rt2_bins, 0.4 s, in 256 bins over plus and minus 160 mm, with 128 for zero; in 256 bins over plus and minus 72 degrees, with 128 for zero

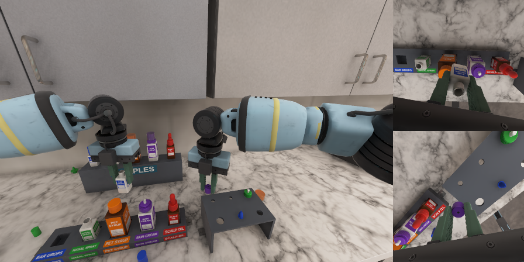R 518 -36 173, 0 0 -100, -37 -93 0, 21. L 519 219 203, 1 0 -100, -1 -100 0, 30. Base. Camera 199 -1 472, 94 0 -34, 0 -100 0

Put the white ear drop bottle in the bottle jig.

0 128 128 128 128 128 128 255 128 128 128 128 128 128 195 127 176 140
